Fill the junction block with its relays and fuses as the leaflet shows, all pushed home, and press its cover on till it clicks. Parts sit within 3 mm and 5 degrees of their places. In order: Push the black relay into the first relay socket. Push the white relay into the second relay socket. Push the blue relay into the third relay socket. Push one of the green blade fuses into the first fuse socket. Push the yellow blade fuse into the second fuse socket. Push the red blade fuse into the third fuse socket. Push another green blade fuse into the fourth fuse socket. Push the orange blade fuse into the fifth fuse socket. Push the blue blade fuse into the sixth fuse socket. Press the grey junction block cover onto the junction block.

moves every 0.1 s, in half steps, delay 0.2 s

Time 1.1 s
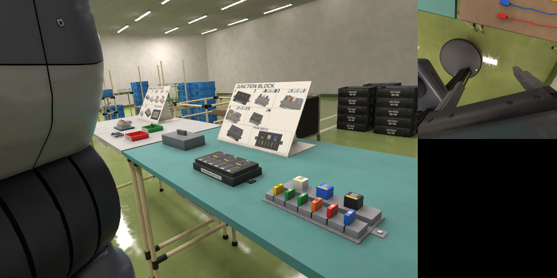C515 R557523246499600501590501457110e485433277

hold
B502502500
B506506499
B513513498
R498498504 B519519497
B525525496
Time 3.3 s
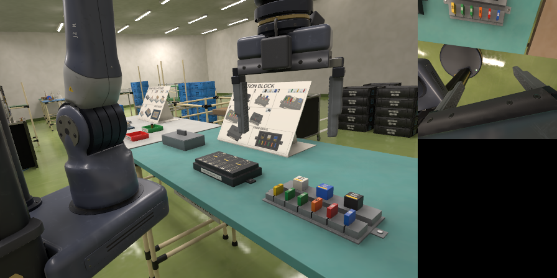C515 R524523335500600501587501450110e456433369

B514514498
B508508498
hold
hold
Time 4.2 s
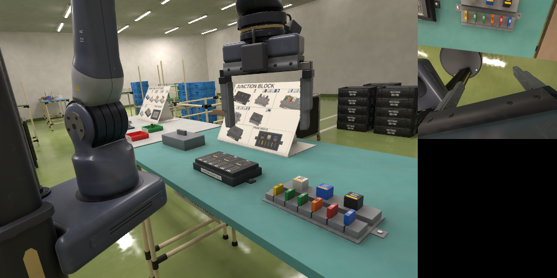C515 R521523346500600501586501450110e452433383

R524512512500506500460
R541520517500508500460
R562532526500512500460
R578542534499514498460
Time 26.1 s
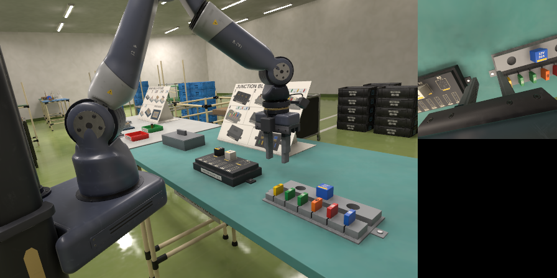C515 R543562406499600500559501419042e482445399

R552504430
R542510443
R531518459
R521524471
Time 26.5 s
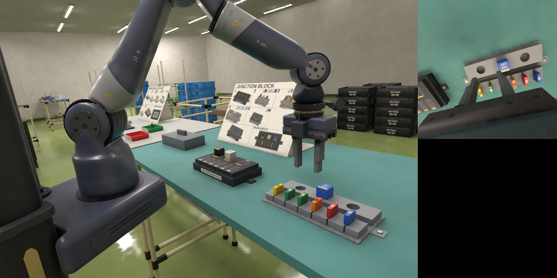C515 R557563388499600500559501419042e490451391

R511518484
R505510494
hold
hold
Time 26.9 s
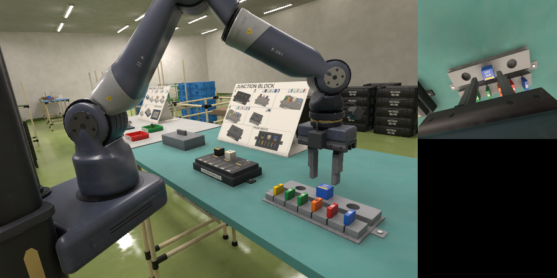C515 R562567381499600500559501419042e495457387

hold
hold
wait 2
R497498502
hold
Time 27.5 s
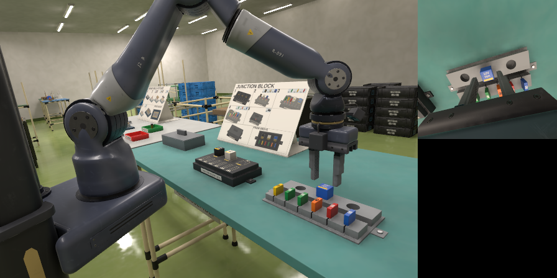C515 R562568381500600500559500419042e495457387

hold
hold
R499510498
R499522498
R497528500
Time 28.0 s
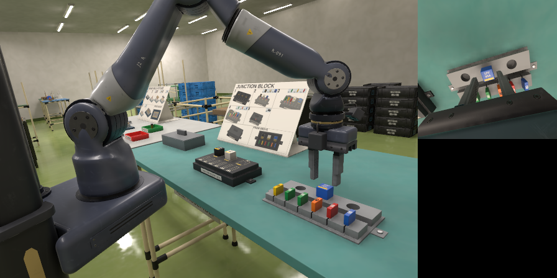C515 R562568381500600500559500419042e495457388

R498528501500500497492
R498524501
R500514500500500500500
hold
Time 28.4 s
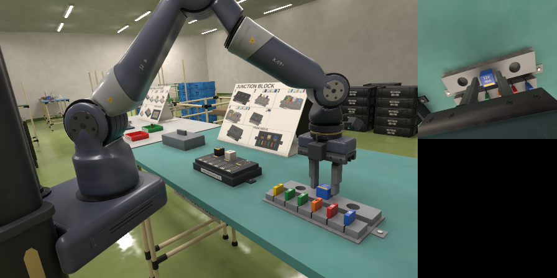C515 R562575381500600500559500419034e498459387

hold
R497500500500500500466
hold
hold
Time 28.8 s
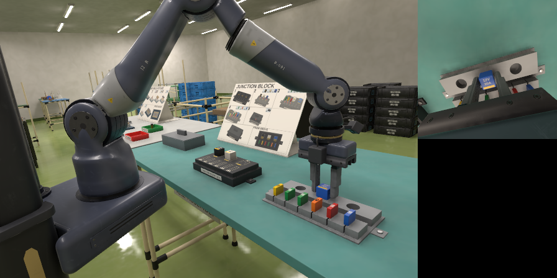C515 R562575381500600500559500419030e499460387

hold
R498498501
R498492501
R498480501
R494454505
R490434513
